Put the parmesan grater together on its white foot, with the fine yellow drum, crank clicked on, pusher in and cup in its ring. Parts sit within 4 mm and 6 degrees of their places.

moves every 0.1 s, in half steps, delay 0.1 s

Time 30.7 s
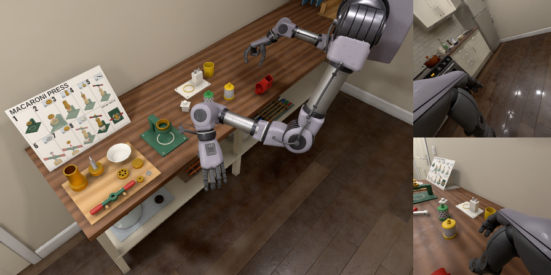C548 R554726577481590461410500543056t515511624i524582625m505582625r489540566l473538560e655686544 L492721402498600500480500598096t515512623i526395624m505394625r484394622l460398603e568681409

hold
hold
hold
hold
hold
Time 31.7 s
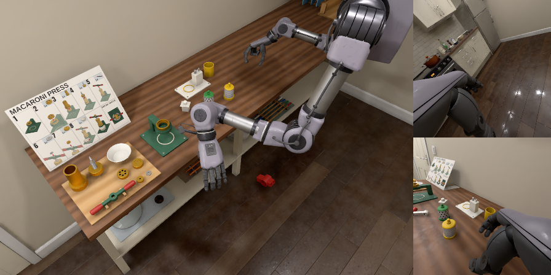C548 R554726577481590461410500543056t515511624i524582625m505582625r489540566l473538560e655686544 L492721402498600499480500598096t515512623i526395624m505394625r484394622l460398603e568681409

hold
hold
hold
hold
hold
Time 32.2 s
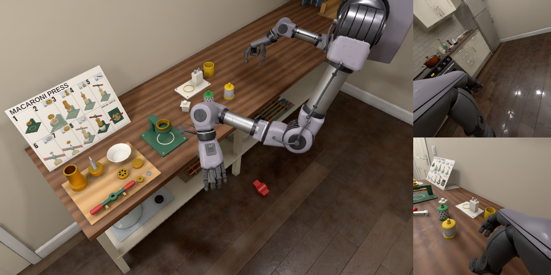C548 R554726577481590461410500543056t515511624i524582625m505582625r489540566l473538560e655686544 L492721402498600499480500598096t515512623i526395624m505394625r484394622l460398603e568681409

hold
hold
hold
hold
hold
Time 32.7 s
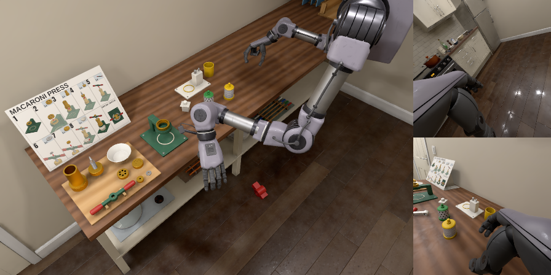C548 R554726577481590461410500543056t515511624i524582625m505582625r489540566l473538560e655686544 L492721402498600500480500598096t515512623i526395624m505394625r484394622l460398603e568681409

R500490519
R502480542
R503476564
R503478575
R504484579
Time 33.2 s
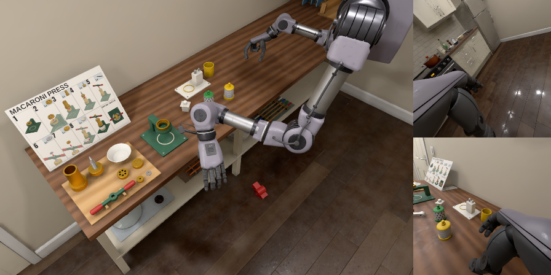C548 R554723584481590461409500543056t515511624i524582625m505582625r489540566l473538560e656684553 L492721402498600500480500598096t515512623i526395624m505394625r484394622l460398603e568681409

R505492576
R503496564
R501496552500500500500
R500498532
hold
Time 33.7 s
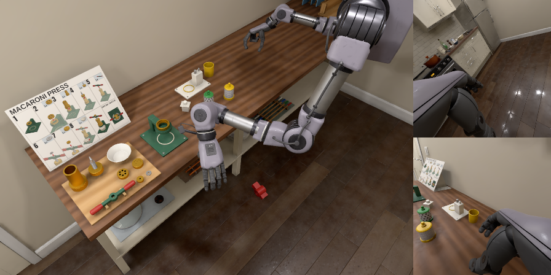C548 R555720602481590460409500542056t515511624i524582625m505582625r489540566l473538560e657677570 L492721402498600500480500598096t515512623i526395624m505394625r484394622l460398603e568681409

hold
hold
hold
R523506488501500496500
R546514474502500489500
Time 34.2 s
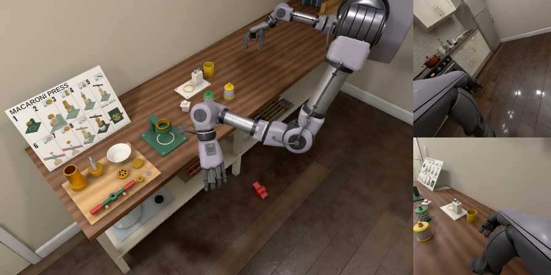C548 R555720603482590461409500542056t515511624i524582625m505582625r489540566l473538560e656677571 L492721402498600500480500598096t515512623i526395624m505394625r484394622l460398603e568681409

R569524461503500484500
R575528455502500482500
R585532452504500480500
R585532452504500480500
R589534450504500480500
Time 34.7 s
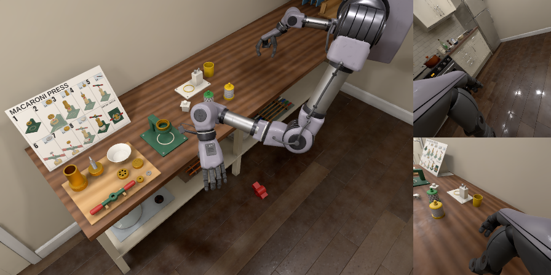C548 R574727593495593463411512543056t515511624i524582625m505582625r489540566l473538560e670675565 L492721402498600500480500598096t515512623i526395624m505394625r484394622l460398603e568681409

R589532452504500480500
R587530453502500480500
R587530453502500480500
R589532452504500482500
R589532452504500482500
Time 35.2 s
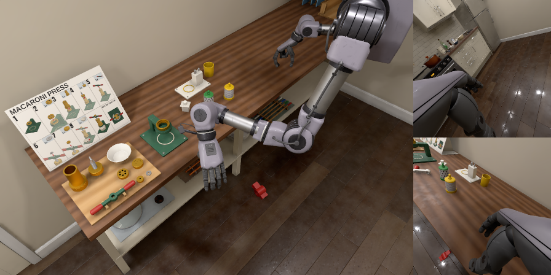C548 R598735580511593466414526544056t515511624i524582625m505582625r489540566l473538560e686671556 L492721402498600500480500598096t515512623i526395624m505394625r484394622l460398603e568681409

R588530455504500482500
R586530455504500482500
R587530457504500482500
R581528459504500482500
R565524467504500486500
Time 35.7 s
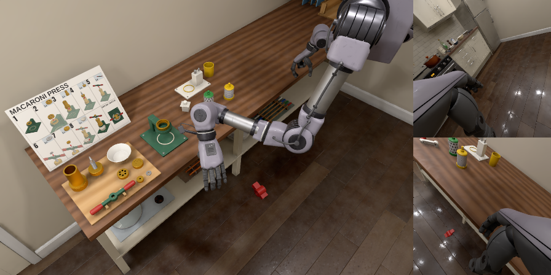C548 R621743569526592470419538545056t515511624i524582625m505582625r489540566l473538560e698666541 L493721402498600499480500598096t515512623i526395624m505394625r484394622l460398603e568681409

R554522473502500489500
R533514484
hold
hold
hold
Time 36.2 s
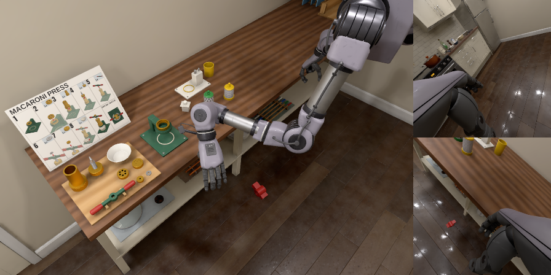C548 R630746564532590471422542546056t515511624i524582625m505582625r489540566l473538560e702663533 L493721402498600500480500598096t515512623i526395624m505394625r484394622l460398603e568681409

hold
R495512485499488503500t500499500i500501500m500501500 L511510496500504500500
R489524468496478508500t500496500i500504500m500504500 L521520493501506502500
R484532455494470513500 L530526488501508502500
R484536453492466513500 L530528490501510502500
R483538451491464516500 L531526491500510500500
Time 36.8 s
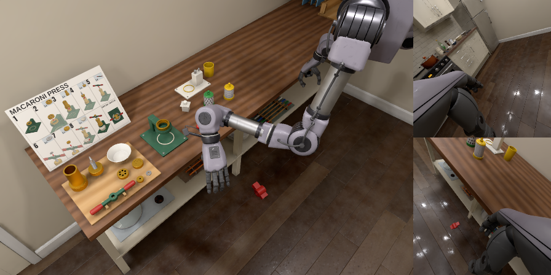C548 R628750559531591473415539534062t515508624i524585625m505586625r489540566l473538560e700666528 L496724401497600500483500599096t515512623i526395624m505394625r484394622l460398603e573682407

R483538451491466516500 L525522493500508500500
R481536451493466515500 L515514495
R482534455492468513500 L506506498
R486530460493472511500
R490524470494478508500
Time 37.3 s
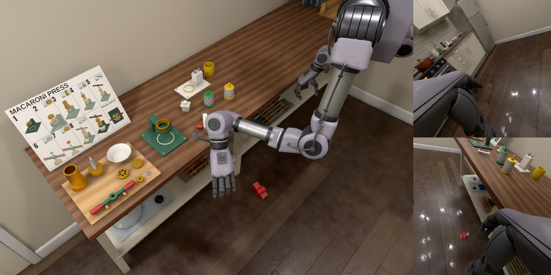C548 R624760546527593475404529504063t515508624i524586625m505586625r489540566l473538560e693670521 L501729399496600500489500599096t515512623i526395624m505394625r484394622l460398603e579682404

R494514483498488505500
R497506492499496503500
hold
hold
hold
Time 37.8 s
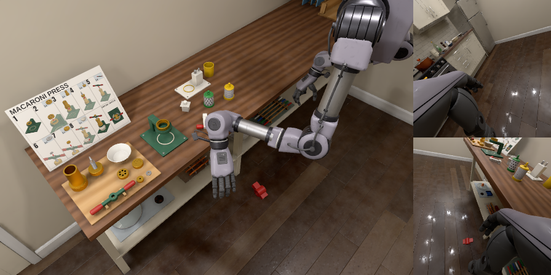C548 R622763542526594476403525493063t515508624i524586625m505586625r489540566l473538560e691672519 L501729399497600500489500599096t515512623i526395624m505394625r484394622l460398603e579682404

hold
R501504502 L500504500
R500510500e501512502 L500512500e501510497
R500518500e501522502 L500520500e501520497
R500526500e500530500 L500526500e501528497
R500534500e501534502 L500532500e501534497
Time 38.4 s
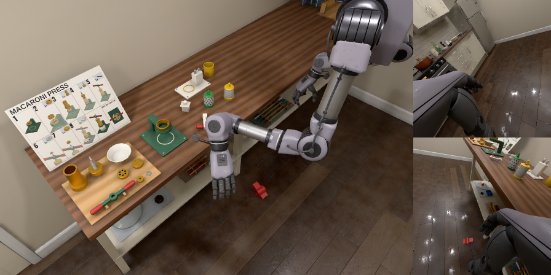C548 R622766542526594476403525493063t515508624i524586625m505586625r489540566l473538560e691674519 L501732399496600500489499599096t515512623i526395624m505394625r484394622l460398603e579684404

R500540500e500542500 L500542500e502540499
R500548500e498546501 L500548500e502544499
R500554500e494548502 L500554500e503546501
R500552500e496548501 L500552500e503546501
R500548500e498546501 L500548500e502546499
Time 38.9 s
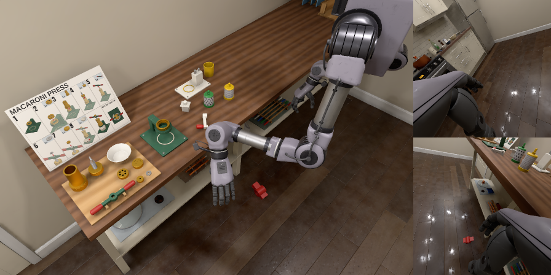C548 R622778542526594476403525493063t515508624i524586625m505586625r489540566l473538560e690684519 L501744399497600500489499599096t515512623i526395624m505394625r484394622l460398603e580695404

R500542500e500544500 L500542500e502544499
R500544500e500544500 L500544500e502544499
R500544500e500544500 L500544500e502544499
R500546500e500544500 L500546500e502544499
R500542500e500544500 L500544500e502544499
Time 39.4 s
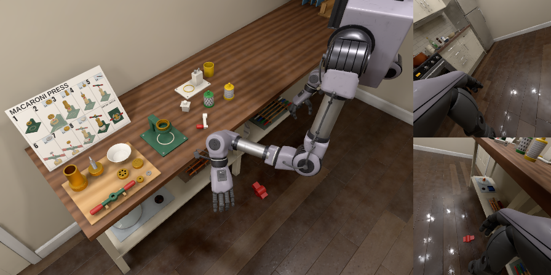C548 R622790542526594476403525493063t515508624i524586625m505586625r489540566l473538560e690696519 L501755399496600500489499599096t515512623i526395624m505394625r484394622l460398603e580706404

R500544500e500544500 L500544500e502544499
R500544500e500544500 L500542500e502544499
R500546500e498546501 L500546500e502544499
R500542500e500542500 L500542500e500542500
R500542500e500542500 L500542500e500542500
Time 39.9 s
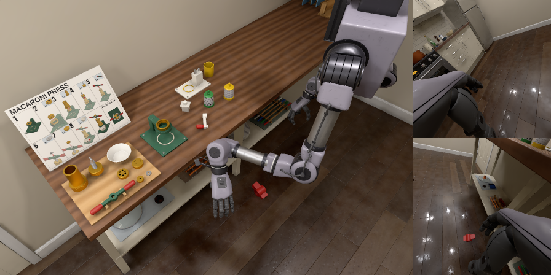C548 R622801542526594476403525493063t515508624i524586625m505586625r489540566l473538560e690707519 L501767399496600500489499599096t515512623i526395624m505394625r484394622l460398603e580718404

R500540500e500542500 L500540500e502542499
R500540500e500542500 L500542500e502544499
R500544500e500544500 L500544500e502544499
R500544500e500544500 L500544500e500544500
R500540500e500542500 L500540500e500542500
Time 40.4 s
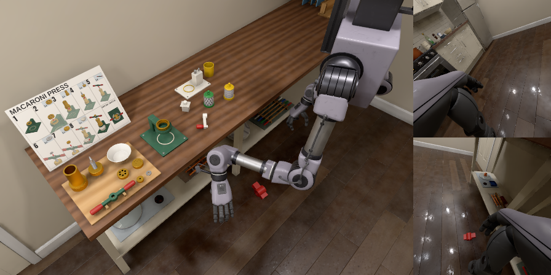C548 R622812542526594476403525493063t515508624i524586625m505586625r489540566l473538560e690718519 L501778399496600500489500599096t515512623i526395624m505394625r484394622l460398603e580729404

R500542500e500542500 L498542501e500542500
R500542500e500544500 L500542500e502544499
R500542500e500544500 L501542502e502544499
R500544500e500544500 L500544500e502544499
R500544500e500542500 L500542500e500542500
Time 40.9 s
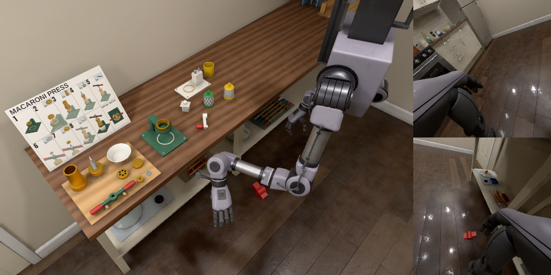C548 R622823542526594476403525493063t515508624i524586625m505586625r489540566l473538560e690730519 L501789399497600500489499599096t515512623i526395624m505394625r484394622l460398603e580740404

R500542500e500544500 L500542500e501542497
R500542500e500544500 L500542500e502544499
R500544500e500544500 L500544500e502544499
R500546500e498544501 L500546500e500544500
R500544500e500544500 L500544500e502544499
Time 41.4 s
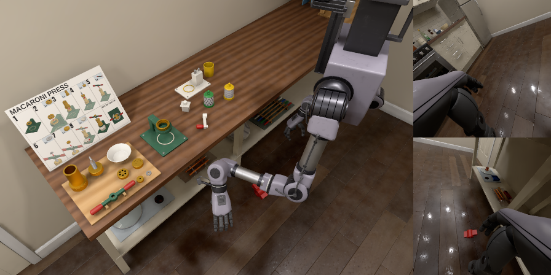C548 R622834542526594476403525493063t515508624i524586625m505586625r489540566l473538560e690741519 L501800399497600500489500599096t515512623i526395624m505394625r484394622l460398603e580751404

R500542500e500544500 L500544500e502544499
R500540500e502542499 L500540500e501544497
R500536500e504542501 L500536500e499544496
R500528500e504536501 L498526501e499538496
R500520500e503524501 L500520500e501526497
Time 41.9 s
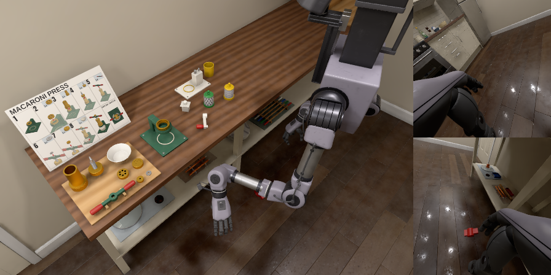C548 R622845542526594476403525493063t515508624i524586625m505586625r489540566l473538560e690752519 L501810399497600500489499599096t515512623i526395624m505394625r484394622l460398603e580762404

R500512500e500512500 L500512500e501512497
hold
hold
hold
R500502500 L500502500
R500506500e500506500 L500508500e500506500
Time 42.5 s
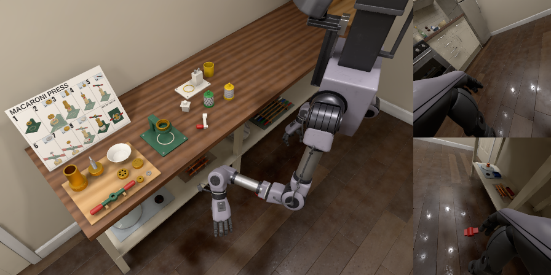C548 R622847542526594476403525493063t515508624i524586625m505586625r489540566l473538560e691755519 L501812399496600500489499599096t515512623i526395624m505394625r484394622l460398603e579766404

R500514500e500514500 L500514500e500514500
R500522500e500524500 L500522500e502522499
R500530500e500530500 L500528500e501530497
R500538500e500538500 L500538500e502538499
R500544500e500544500 L500544500e502542499
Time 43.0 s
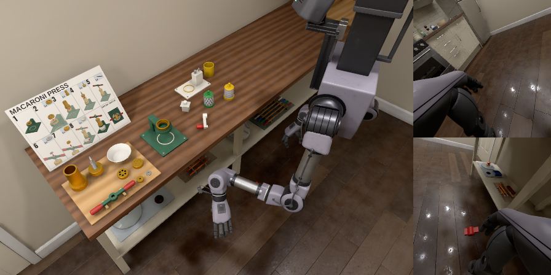C548 R622852542526594476403525493063t515508624i524586625m505586625r489540566l473538560e691759519 L501817399497600500489499599096t515512623i526395624m505394625r484394622l460398603e579770404

R500550500e498546501 L500552500e501546502
R500556500e494548502 L500556500e501546504
R500552500e496546501 L500552500e501544502
R500544500e500542500 L498542501e502542499
R502540499e502542499 L500540500e502542499
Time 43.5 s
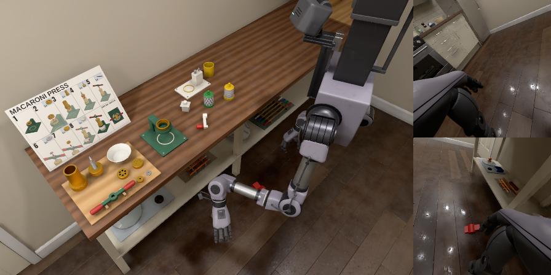C548 R622865542526594476403525493063t515508624i524586625m505586625r489540566l473538560e690771519 L501831399497600500489500599096t515512623i526395624m505394625r484394622l460398603e580781404

R502542499e500542500 L500542500e502542499
R500544500e498544501 L500546500e502544499
R500542500e500544500 L500542500e502542499
R500542500e500544500 L500542500e502542499
R500544500e500544500 L500542500e502544499
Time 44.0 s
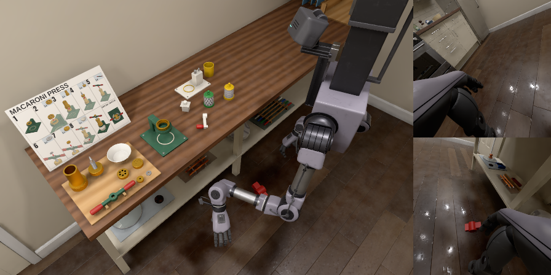C548 R622876542526594476403525493063t515508624i524586625m505586625r489540566l473538560e690782519 L501841399496600500489499599096t515512623i526395624m505394625r484394622l460398603e580792404

R500544500e498544501 L500544500e502544499
R500544500e500544500 L500544500e502544499
R500542500e500542500 L500542500e502542499
R500542500e500542500 L500542500e502542499
R500540500e500542500 L500542500e500542500
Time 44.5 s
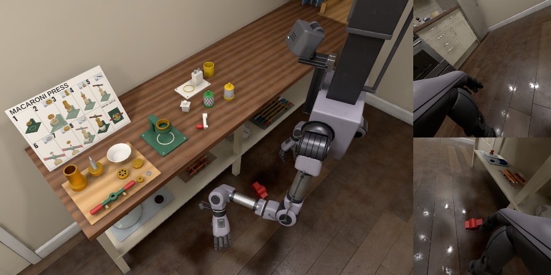C548 R622887542526594476403525493063t515508624i524586625m505586625r489540566l473538560e690793519 L501853399496600500489499599096t515512623i526395624m505394625r484394622l460398603e580803404

R500540500e500542500 L500540500e502542499
R500544500e500544500 L501544502e502544499
R500544500e500546500 L500544500e502544499
R500544500e498544501 L500544500e500544500
R500542500e500544500 L500542500e500542500
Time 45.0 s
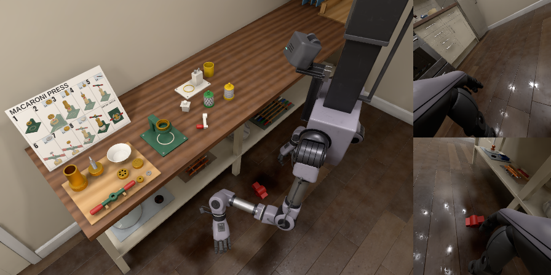C548 R622898542526594476403525493063t515508624i524586625m505586625r489540566l473538560e690804519 L501864399497600500489499599096t515512623i526395624m505394625r484394622l460398603e580815404

R500544500e498544501 L500544500e500544500
R500544500e498544501 L500544500e502544499
R500544500e498544501 L500544500e502544499
R500544500e500544500 L500544500e500544500
R500542500e500544500 L500542500e500544500
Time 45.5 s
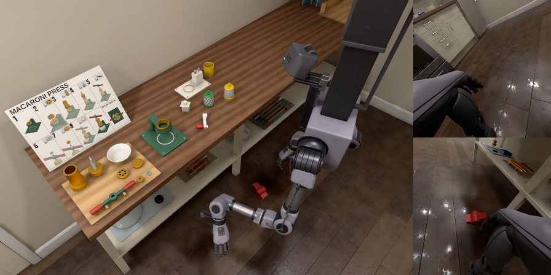C548 R622909542526594476403525493063t515508624i524586625m505586625r489540566l473538560e690816519 L501875399496600500489500599096t515512623i526395624m505394625r484394622l460398603e580826404

R500542500e500544500 L500542500e500542500
R500542500e500544500 L500542500e502542499
R500544500e500544500 L500544500e502544499
R500542500e500542500 L500542500e500542500
R500544500e500542500 L500544500e500542500
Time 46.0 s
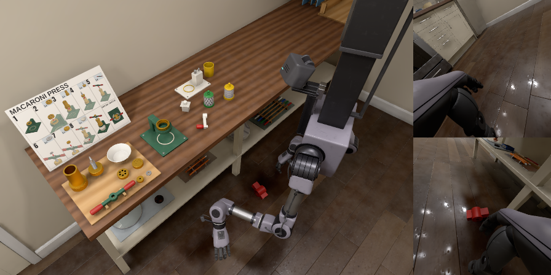C548 R622920542526594476403525493063t515508624i524586625m505586625r489540566l473538560e690827519 L501886399496600500489499599096t515512623i526395624m505394625r484394622l460398603e580837404

R500540500e500542500 L498542501e499542498
R500536500e504542501 L498536501e501544496
R500526500e506536500 L500526500e500538494
R500520500e503524501 L500518500e501526496
R500512500e500512500 L500512500e501512497
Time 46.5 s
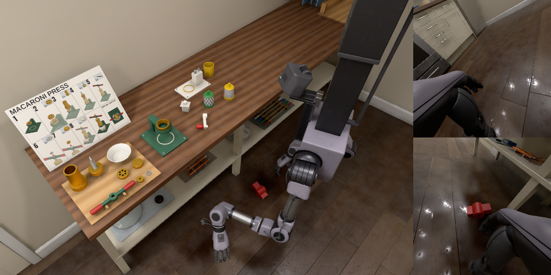C548 R622929542526594476403525493063t515508624i524586625m505586625r489540566l473538560e691837519 L501895399496600500489499599096t515512623i526395624m505394625r484394622l460398603e579848404

hold
hold
hold
hold
R472500497497490503500
R440500493496480508500
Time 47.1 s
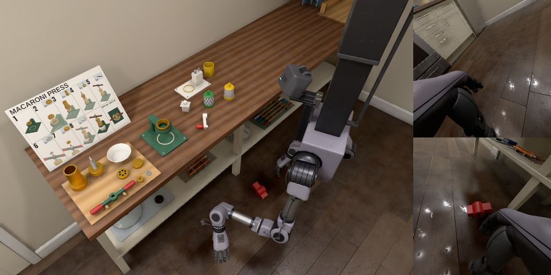C548 R622930542526594476403525493063t515508624i524586625m505586625r489540566l473538560e691839519 L501896399496600500489499599096t515512623i526395624m505394625r484394622l460398603e579849404

R408504490493472511500
R392508488492470513500
R389514490492468513500
R389518490492466513500
R393522490492466513500
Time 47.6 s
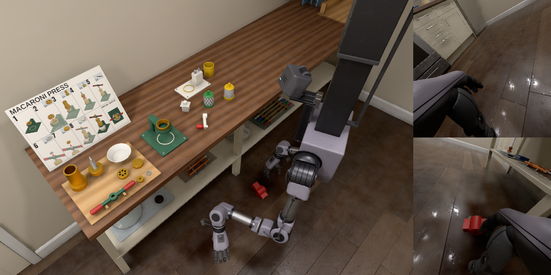C548 R600932540522595476406515470063t515508624i524586625m505586625r489540566l473538560e671849521 L501896399496600500489500599096t515512623i526395624m505394625r484394622l460398603e579849404

R395524490493468515500
R403528489494470513500
R420530489495476510500
R450538490496484508500
R480540492498492505500
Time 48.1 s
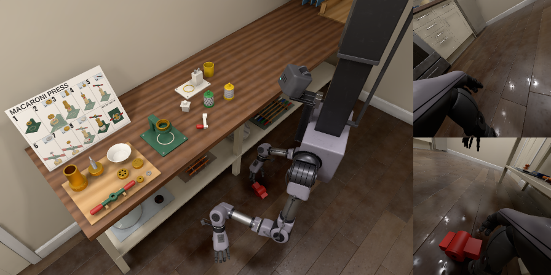C548 R574939538519595476417502444063t515508624i524586625m505586625r489540566l473538560e643855527 L501896399496600500489500599096t515512623i526395624m505394625r484394622l460398603e579849404

R501528496
R504512499500500500500
hold
R498500501
hold
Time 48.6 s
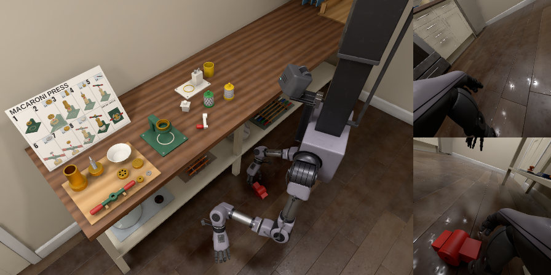C548 R572944536518595476419500441063t515508624i524586625m505586625r489540566l473538560e637854529 L501896399497600500489500599096t515512623i526395624m505394625r484394622l460398603e579849404

hold
R502516499
R503532497
R504540494
R504536492t500502500i500498500m500498500
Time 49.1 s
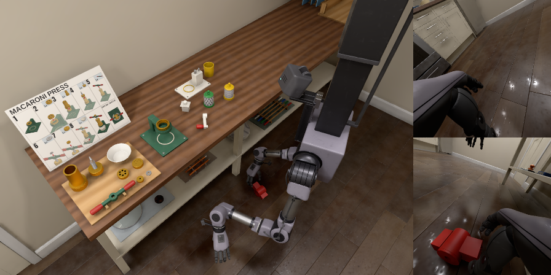C548 R572947536518595476419500441063t515508624i524586625m505586625r489540566l473538560e635854530 L501896399497600500489500599096t515512623i526395624m505394625r484394622l460398603e579849404

R504532492i500499500m500499500
R506526494t500511499i500495500m500495499r500500499l500500499
R505514496t500501500i500498500m500499500r500501500l500499500
Rt500505500i500497500m500497500r500501500
R500500500t500497500i500499500m500500501r500500501
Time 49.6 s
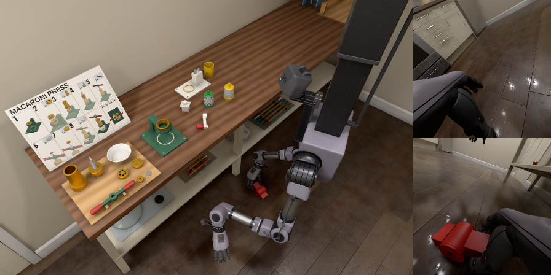C548 R573955535518595476419500441053t515514624i524582625m505583625r489540566l473538559e631854532 L501896399497600500489500599096t515512623i526395624m505394625r484394622l460398603e579849404

Rt500503500i500497500m500497500
Rt500506500i499494500m500494500
Rt500510500i499491500m500491500
Rt500511500i499490500m500490500
Rt500510500i499489500m500489500
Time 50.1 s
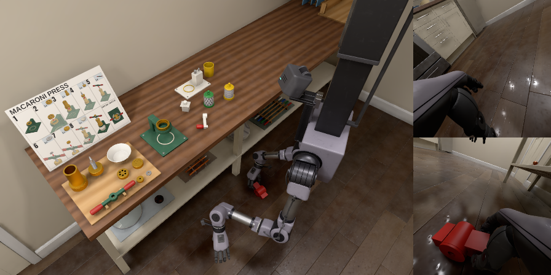C548 R573955535518595476419500441040t515520624i523575625m505575625r489540566l473537560e631854532 L501896399497600500489500599096t515512623i526395624m505394625r484394622l460398603e579849404

Rt501507498i500496499m500497498r500500499
Rt502527492i499489497m500490495r500500497l500500498
Rt505544482i499481494m500482492l500500497
Rt505545479i498477492m500478491r500500497
Rt506546479i498474492m500476491r500500497l500500497
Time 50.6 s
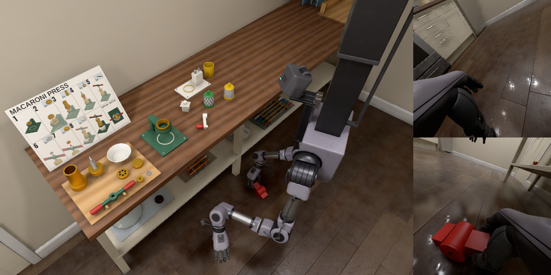C548 R573955535518595476419500442036t514523624i523573625m505573625r489540564l473537557e631854532 L501896399497600500489500599096t515512623i526395624m505394625r484394622l460398603e579849404

Rr500500497
Rr500500497l500500498
Rm500475490r500501497l500501498
R502486499
R508458499502502499500r500501497l500501498
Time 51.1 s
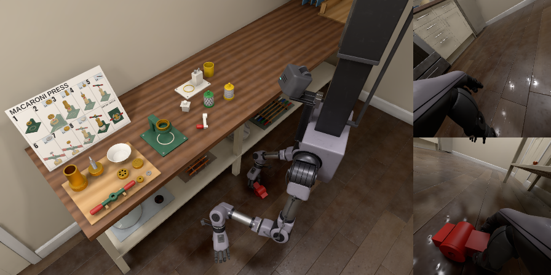C548 R573954535518595476419500442035t514523624i523573625m505573625r488541559l473538554e631854532 L501896399497600500489500599096t515512623i526395624m505394625r484394622l460398603e579849404

R528436501506506500500
R559430505511514502500
R584428509516520503500t508546478r500501499l500501499
R598430513520524504500
R594430514521524505500
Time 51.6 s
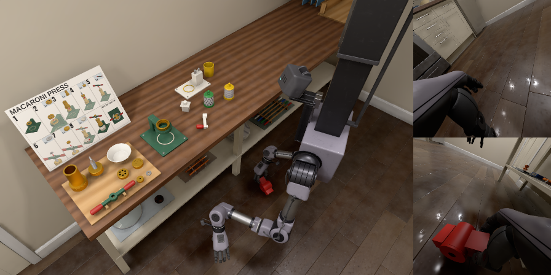C548 R585938536514598483413504451035t514523624i523573625m505573625r488542556l473539552e653853521 L501896399497600500489499599096t515512623i526395624m505394625r484394622l460398603e579849404

R591426513520524508500
R584426511518522509500l500501499
R580426511516520509500
R571432509514518510500
R560442509512516511500
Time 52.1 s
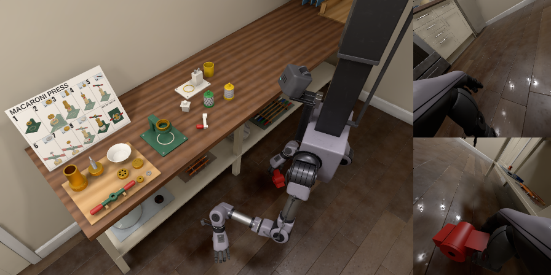C548 R606919539505600498405504469035t515523624i523573625m505573625r488543556l472540551e684840509 L501896399497600500489499599096t515512623i526395624m505394625r484394622l460398603e579849404

R540460505509510507500
R518480502
hold
hold
hold
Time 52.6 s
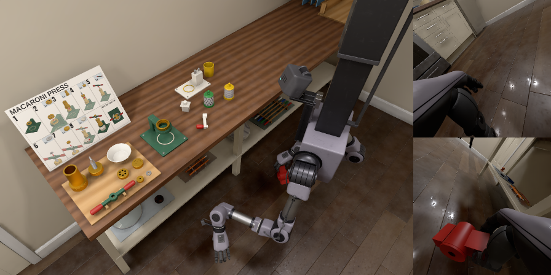C548 R613913541500600503403501475035t515523624i523573625m505573625r488542556l472540551e696831506 L501896399497600500489500599096t515512623i526395624m505394625r484394622l460398603e579849404

hold
hold
hold
hold
R500496500 L500494500
R501488502e501488502 L500488500e501488497
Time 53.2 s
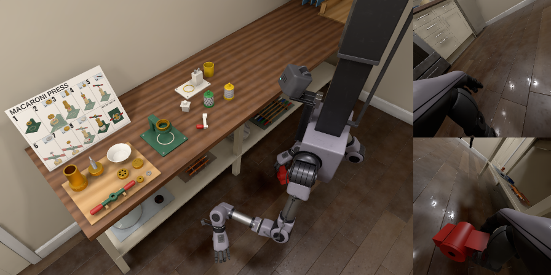C548 R613913540500600503403501475035t515523624i523573625m505573625r488543556l472540551e696831506 L501896399497600500489500599096t515512623i526395624m505394625r484394622l460398603e579849404

R503478501e501478502 L500480500e502476499
R500470500e500468500 L500470500e502466499
R500464500e499462498 L500464500e502462499
R498454501e500456500 L500454500e501456497
R500448500e502452499 L500448500e501454496
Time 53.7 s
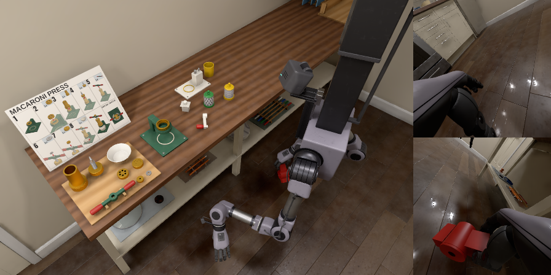C548 R613907541500600503403501475035t515523624i523573625m505573625r488542556l472540551e696825507 L501890399496600500489499599096t515512623i526395624m505394625r484394622l460398603e579843404

R500448500e501454497 L500448500e499454496
R500450500e501454497 L500450500e499456496
R500452500e500454500 L500454500e499456498
R500456500e500456500 L498456501e502456499
R500456500e500456500 L500458500e502456499
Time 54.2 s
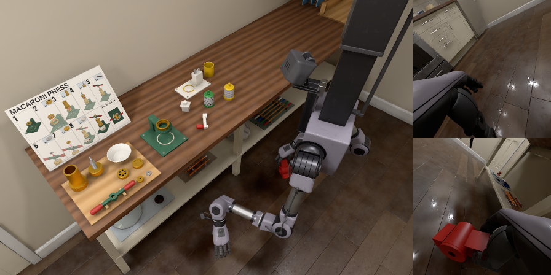C548 R613894541501600503403501475035t515523624i523573625m505573625r488542556l472540551e697813506 L501877399497600500489499599096t515512623i526395624m505394625r484394622l460398603e579832403

R498454501e500456500 L500454500e501454497
R498456501e500456500 L500456500e502456499
R500456500e500456500 L500454500e499456498
R500458500e500456500 L500458500e500458500
R500458500e500456500 L500460500e502456499
